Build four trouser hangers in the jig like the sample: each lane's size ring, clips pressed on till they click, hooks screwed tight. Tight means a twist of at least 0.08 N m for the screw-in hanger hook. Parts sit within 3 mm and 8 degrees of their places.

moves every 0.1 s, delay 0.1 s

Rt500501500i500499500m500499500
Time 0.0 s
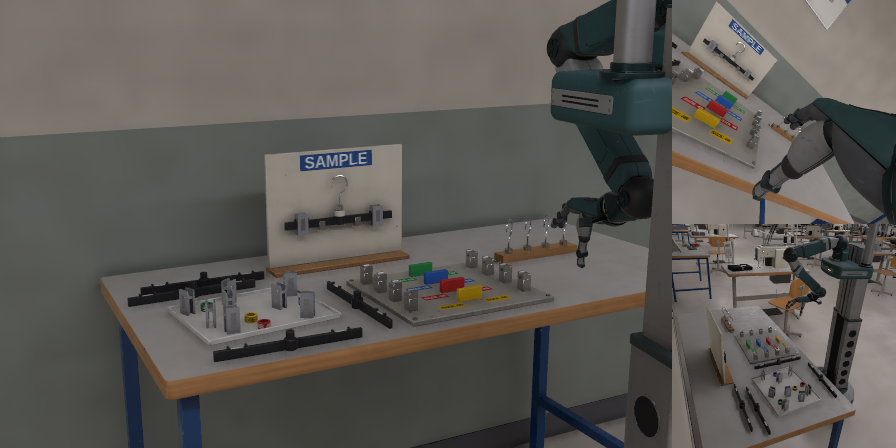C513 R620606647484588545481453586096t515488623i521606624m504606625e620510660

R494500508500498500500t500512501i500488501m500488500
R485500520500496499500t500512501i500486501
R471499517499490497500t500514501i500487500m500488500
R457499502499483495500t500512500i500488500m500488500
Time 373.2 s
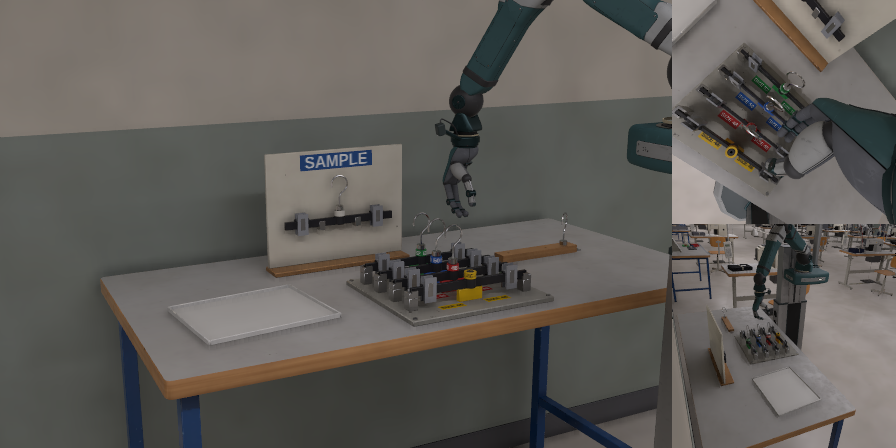C513 R579598702525580445467560573038t515520624i521573625m504574625e620469677

R537507538500493500500m500499500
R537506538500493500500
R537506539500493500500
R537507539500493500500
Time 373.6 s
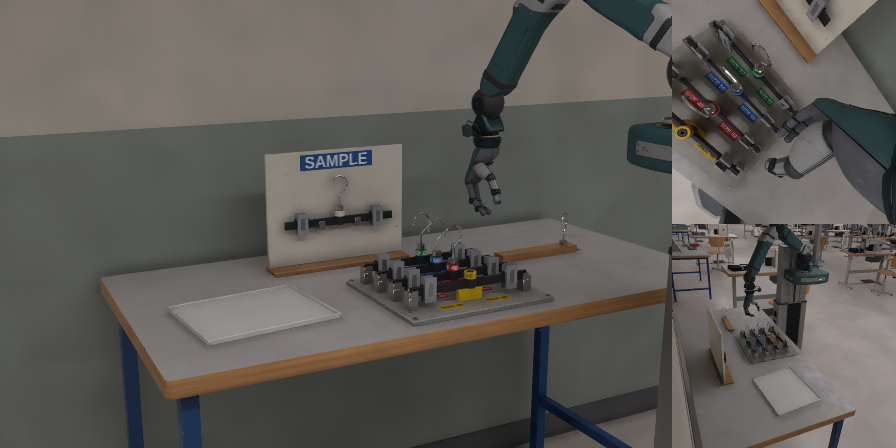C513 R596601718531579448460561569038t515520624i521573625m504573625e628471687

R536507538500493500500
R537506538500493500500
R537506538500492500500
R536506539501492500500
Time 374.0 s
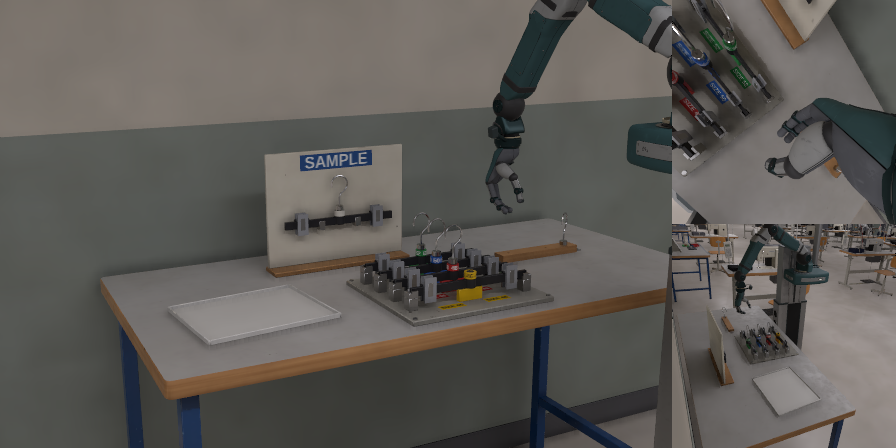C513 R613604735536579451452561563038t515520624i521573625m504573625e637475697

R536507538501492500500
R537507538500491500500
R537507538500490500500
R536506538500490500500
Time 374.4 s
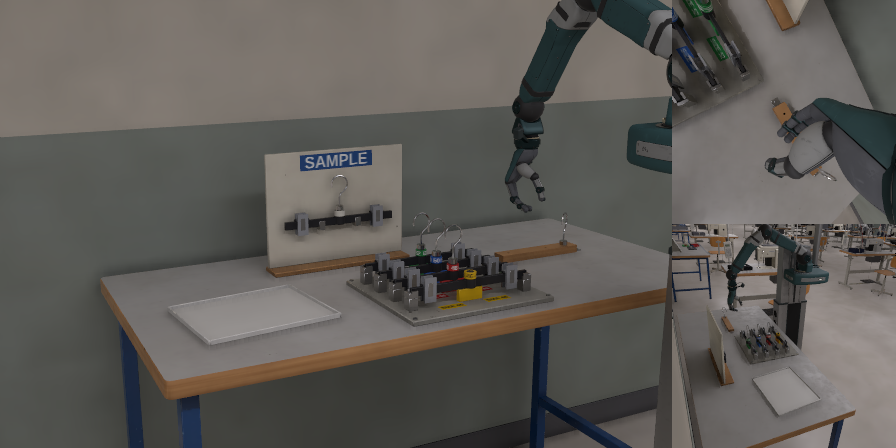C513 R629607752542579457444561557038t515520624i521573625m504573625e646482705

R537506538500490500500
R537506538501490500500
R537506538501490500500
R535506537501490500500
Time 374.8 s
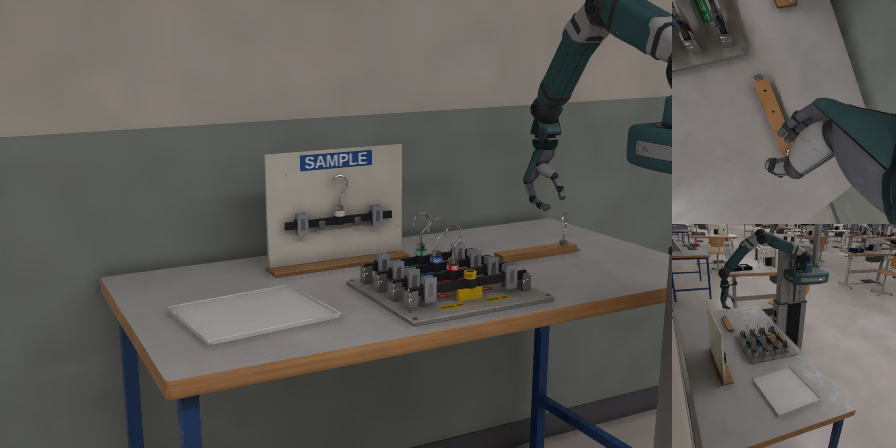C513 R646610769548580463436561547038t515520624i521573625m504573625e655492712

R529506531501491500500
R522504523500493500500
R512502512500496500500
hold
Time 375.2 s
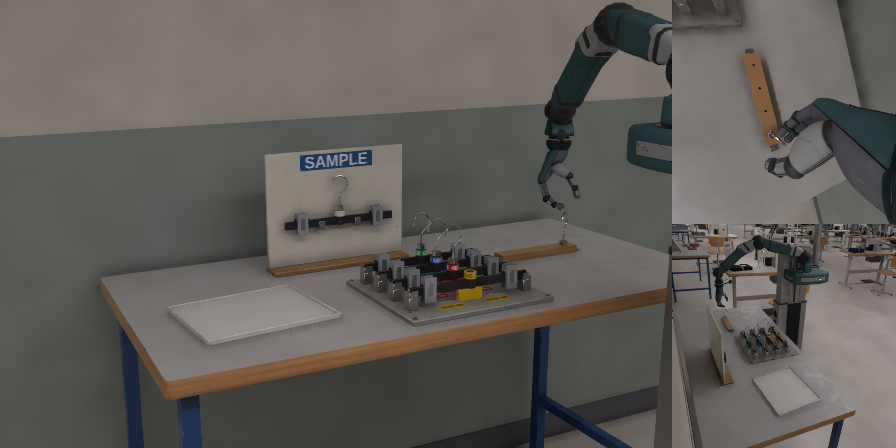C513 R656612779552580468432561540038t515520624i521573625m504573625e661500716

hold
hold
hold
R499515502
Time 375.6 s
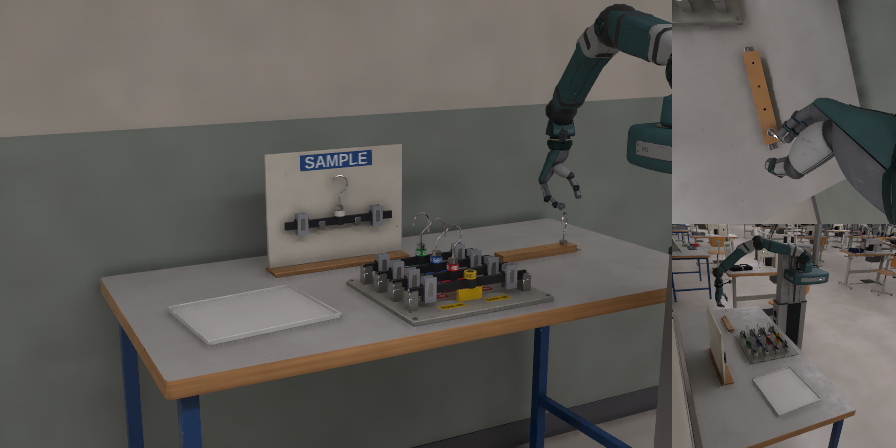C513 R656612779552580469431560541038t515520624i521573625m504573625e661500716

R497529502
R498529501
R499521501
R500511500
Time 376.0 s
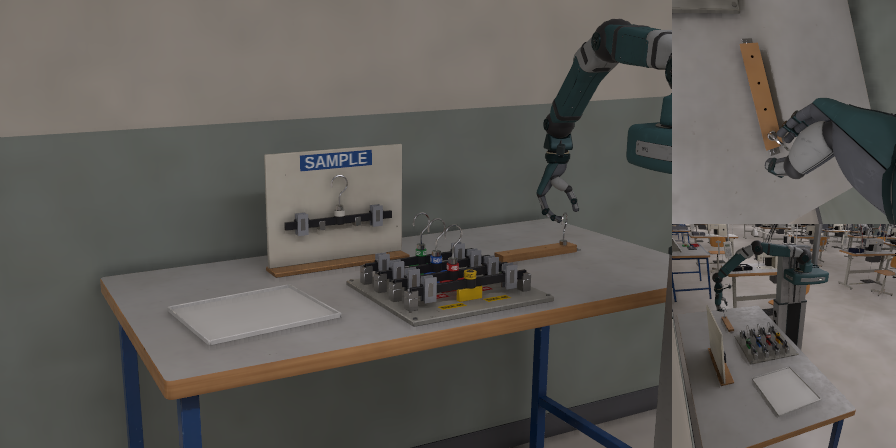C513 R655623780552580468432561541038t515520624i521573625m504573625e660510718

R500504499
hold
hold
hold
Rt501515500i501492501m499491502
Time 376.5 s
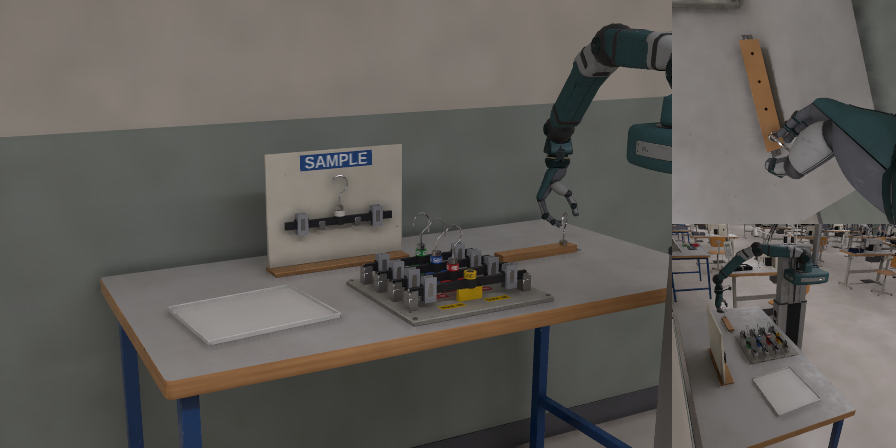C513 R655624779552580469431560541038t515520624i521573625m504573625e660510718

Rt501517500m499490501
Rt502518499i501490500m500488499
Rt502514498i500488498m501487496
Ri499487497m501487496
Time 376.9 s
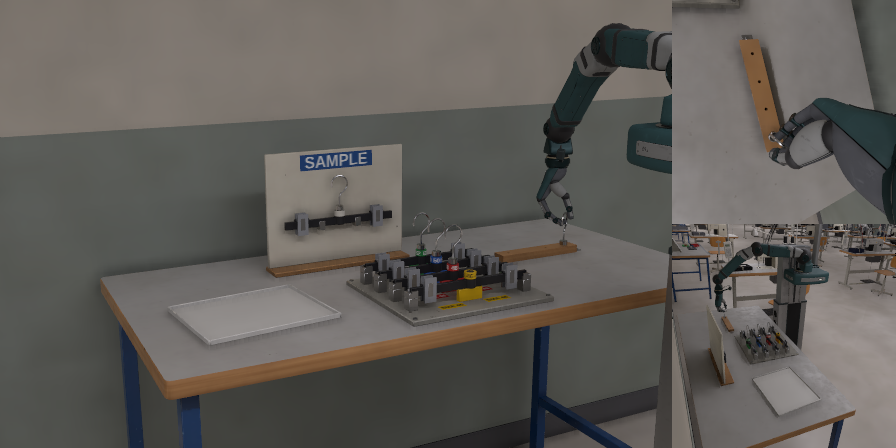C513 R655624779552580469431560541005t517540624i522561626m504559625e660510718

Ri499489497
Ri499493498
hold
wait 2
R500491500
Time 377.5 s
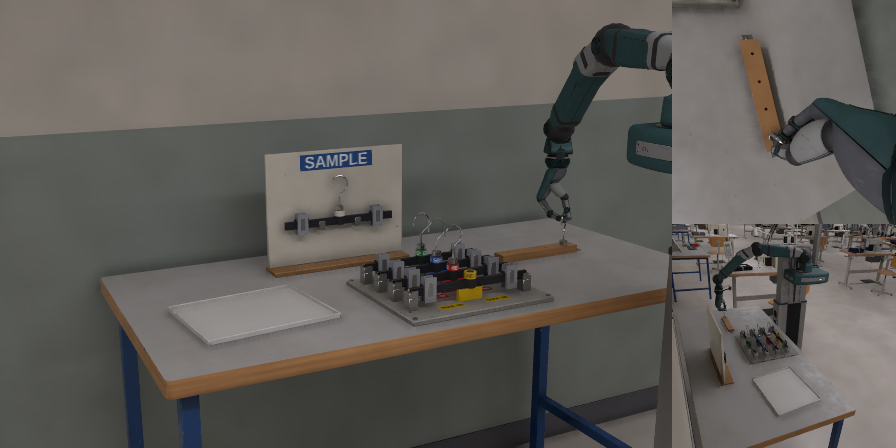C513 R655624779552580469431560541000t517542623i521553624m505550622e660510718

R500481500
R500470500
R499462499
R498459498
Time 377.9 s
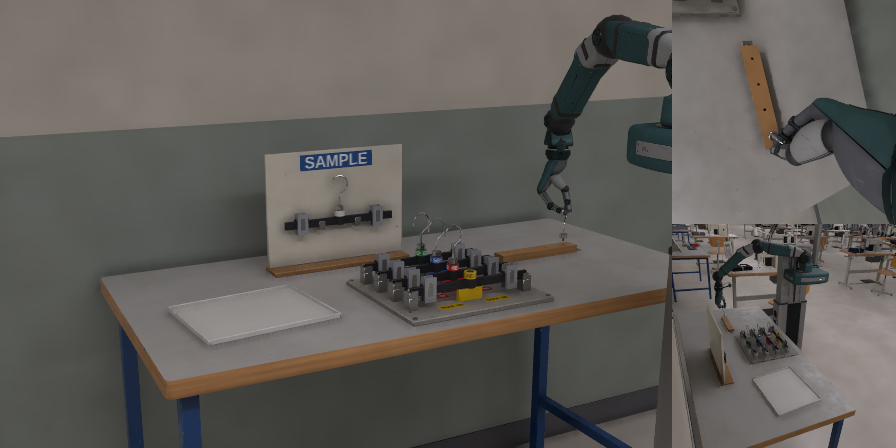C513 R655614780552580469431560541000t517542623i521553624m505550622e660500716

R497461495500501500500
R493472490500503500500
R489485485499504500500
R484494479499506500500
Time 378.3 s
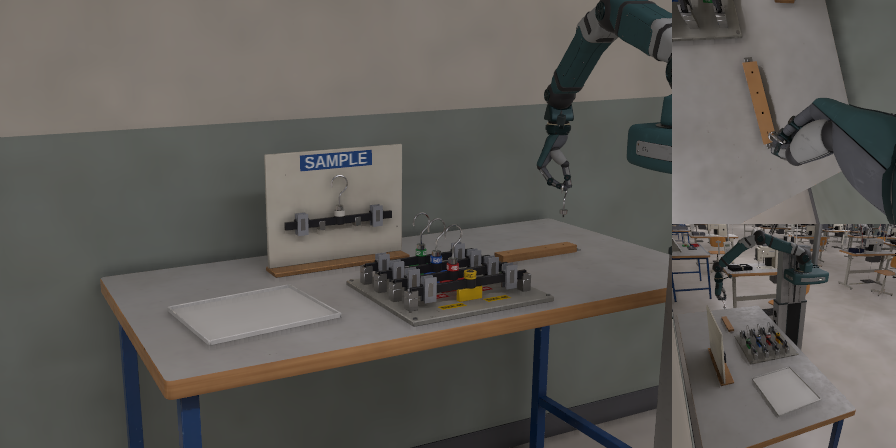C513 R653600776551580468432560543000t517542623i521553624m505550622e659489712

R479498473500508500500
R475499466500509500500
R472500461500509500500
R470500458500510500500
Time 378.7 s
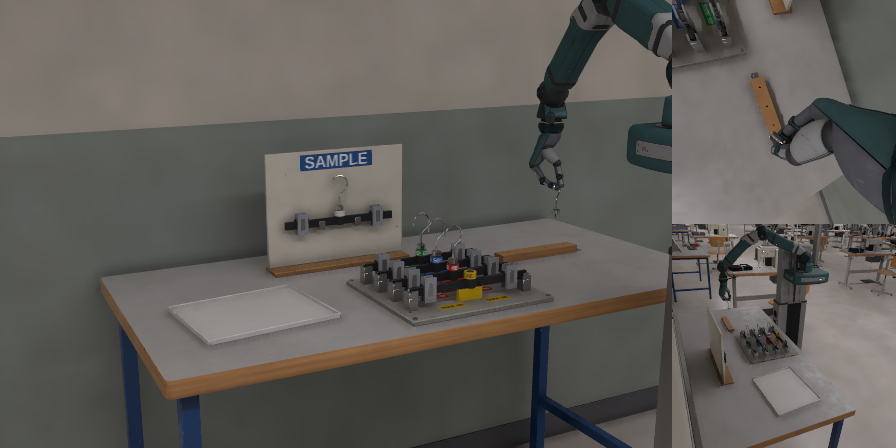C513 R643599763547580462438560550000t517542623i521553624m505550622e654480706

R468500457499510500500
R468499456499509500500
R468499456500509500500
R468500456500509500500
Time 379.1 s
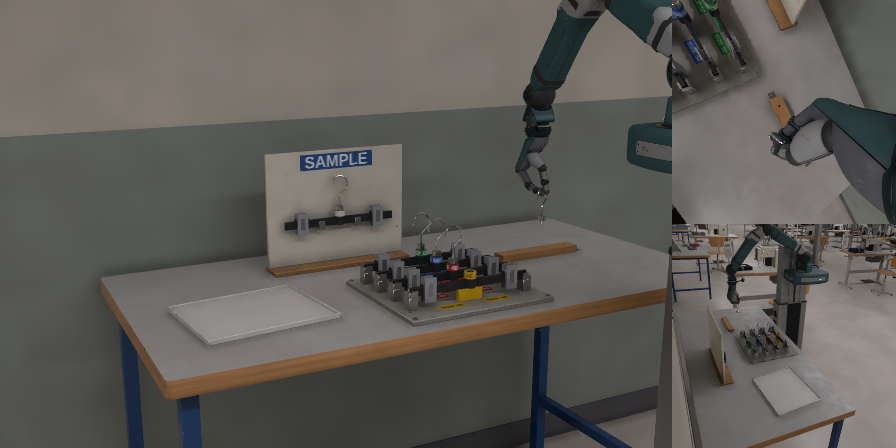C513 R628599744541580456446560559000t517542623i521553624m505550622e646472698

R468500456499508500500
R468500456499507500500
R468499455500507500500
R468500455500506500500
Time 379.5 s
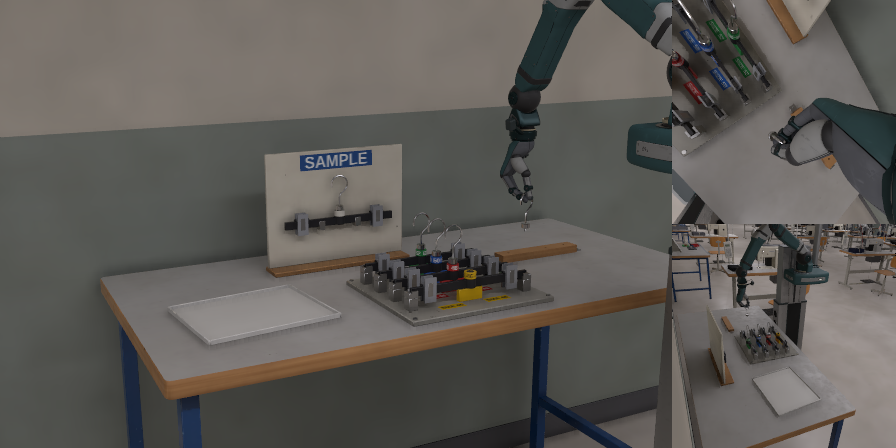C513 R614599725536580451453560564000t517542623i521553624m505550622e637467690

R467500456500506500500
R467500456500506500500
R468499456500505500500
R468499455500504500500
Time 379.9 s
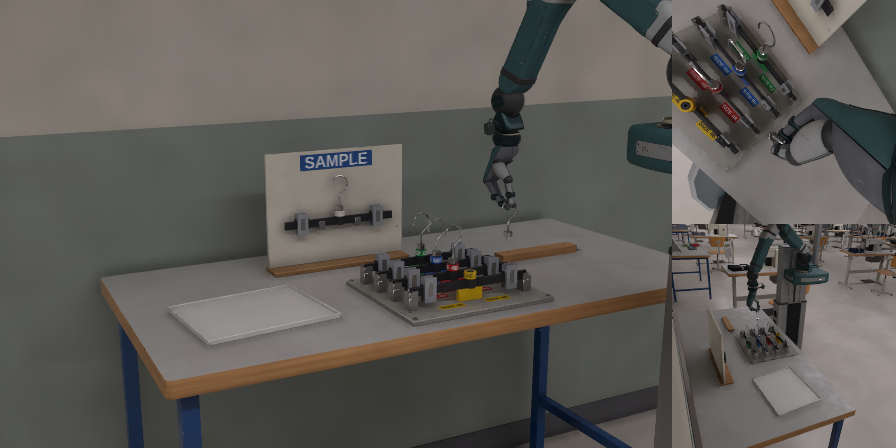C513 R599599706531580449459560568000t517542623i521553624m505550622e628464680

R468500455500505500500
R469502457500505500500
R470503460500504500500
R474505465500503500500
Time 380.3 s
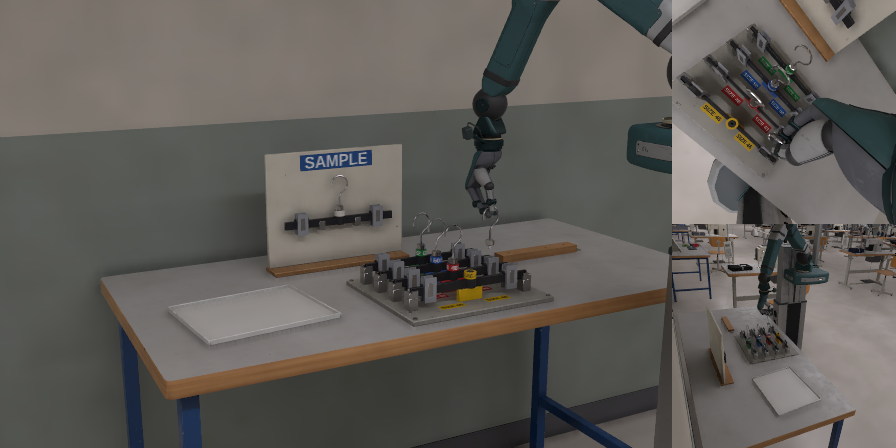C513 R585599686528580447463560571000t517542623i521553624m505550622e619464669

R478507470500503500500
R483508477500503500500
R488507484
R493505491500501500500
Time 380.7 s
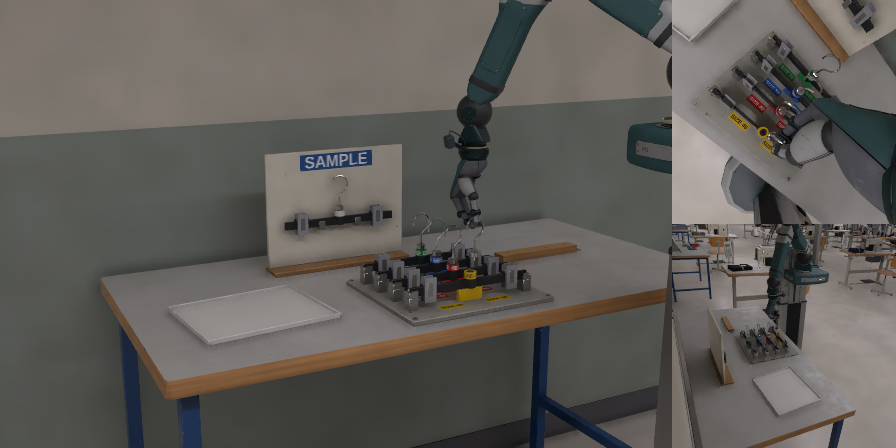C513 R575602675526580445466560572000t517542623i521553624m505550622e614467664

R497504495
R499502498
hold
R500500500
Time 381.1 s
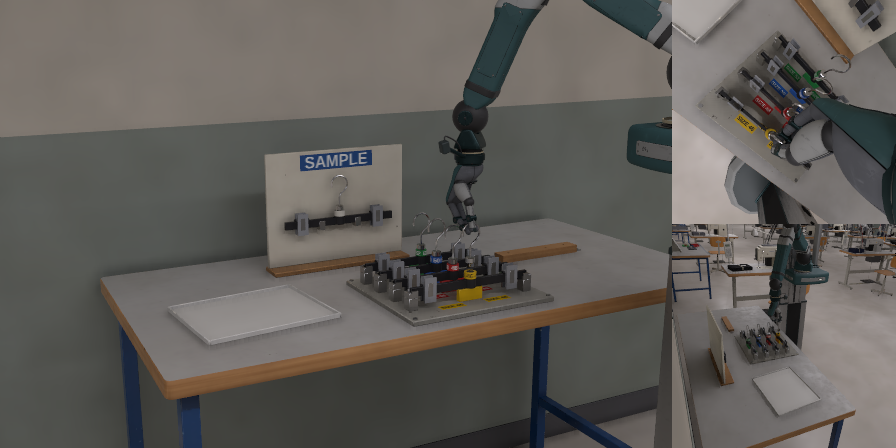C513 R574604673525580445467560573000t517542623i521553624m505550622e612467663

hold
hold
hold
hold
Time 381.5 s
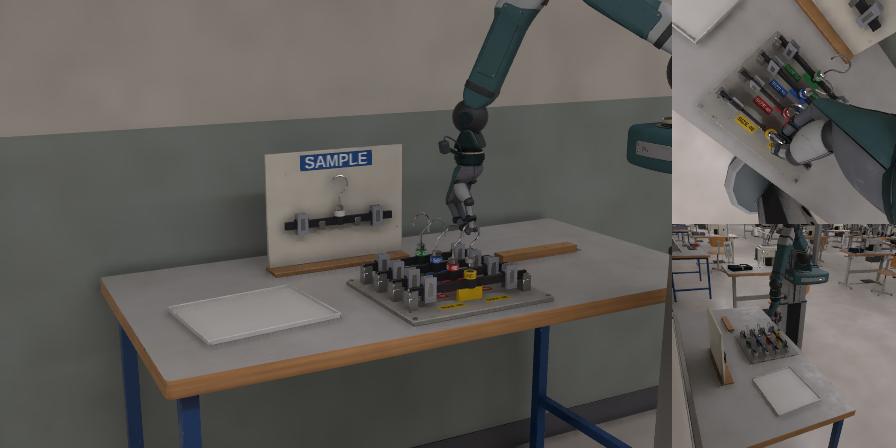C513 R574604673525580445467560573000t517542623i521553624m505550622e612467663

hold
R500501500500501500500
R501502500
R501502500500501500500
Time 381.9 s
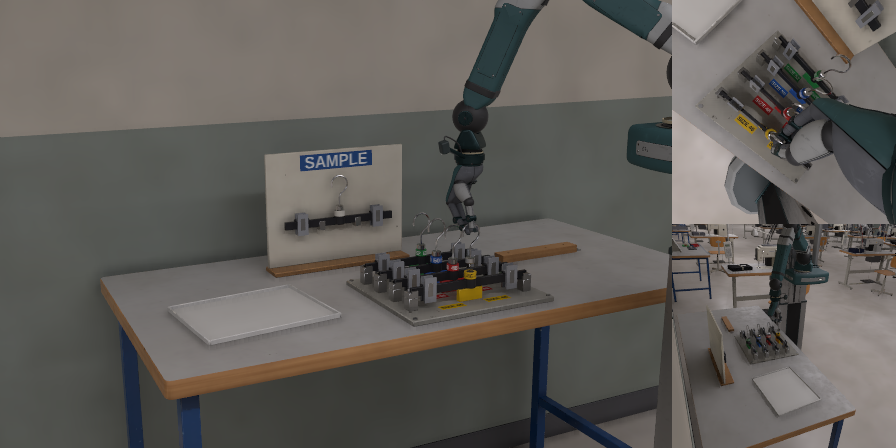C513 R574604673525580445467560573000t517542623i521553624m505550622e612468663

R501501500500501500500
R501501500500501500500
R501502500
R500502500500501500500
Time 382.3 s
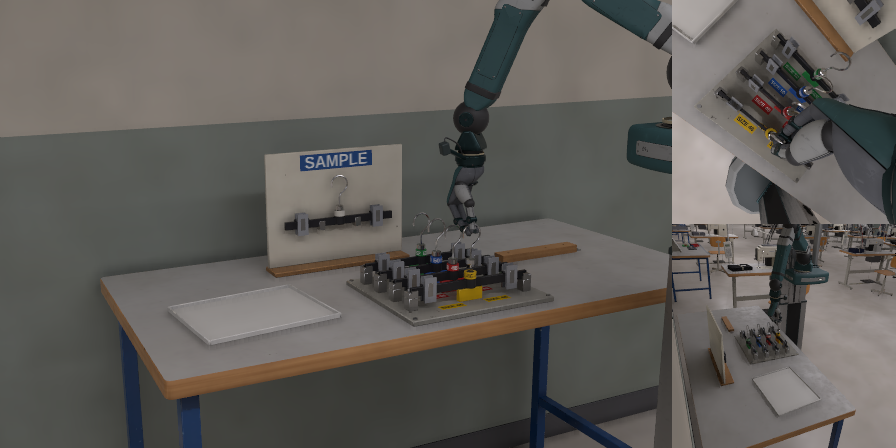C513 R574605673524580445468560573000t517542623i521553624m505550622e612468663

R500503500
R500505500
R500506500
R500505500
